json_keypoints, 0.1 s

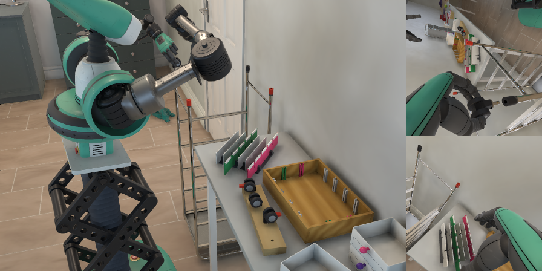R 427 57 395, 0 0 -100, 100 0 0, 96, tips 15 -12 123, 21 106 124, 4 106 125, -13 107 122, -28 104 102. L 474 526 260, 58 -7 -81, 17 98 4, 30, tips 15 -22 124, 24 -68 126, 6 -68 125, -10 -43 56, -22 -42 51. Base. Camera -160 -1309 927, 34 81 -49, 91 -40 -3
{"right": {"points": [427.2, 57.5, 514.9, 369.0, 57.3, 395.0, 485.0, 57.4, 394.8], "thumb": [14.9, -12.0, 123.1], "index": [21.1, 105.6, 124.2], "middle": [3.9, 106.3, 125.3], "ring": [-12.6, 106.7, 121.6], "little": [-28.1, 104.4, 102.2]}, "left": {"points": [404.3, 534.4, 356.8, 478.4, 550.7, 260.6, 469.6, 501.0, 258.6], "thumb": [15.4, -22.1, 124.4], "index": [24.0, -67.6, 125.7], "middle": [6.4, -67.5, 125.2], "ring": [-10.5, -43.3, 55.7], "little": [-22.0, -41.8, 50.8]}, "base": [0.0, 0.0, 0.000]}

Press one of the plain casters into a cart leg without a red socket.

{"right": {"points": [427.1, 57.5, 514.7, 368.9, 57.3, 394.8, 484.9, 57.4, 394.6]}, "left": {"points": [405.0, 534.5, 353.7, 477.5, 543.7, 256.8, 470.9, 508.4, 255.2], "thumb": [16.7, -38.0, 120.6], "index": [22.8, -58.5, 123.5], "middle": [5.7, -60.4, 123.2], "ring": [-10.7, -43.7, 55.4], "little": [-21.6, -41.8, 50.7]}, "base": [-0.1, 0.0, 0.000]}
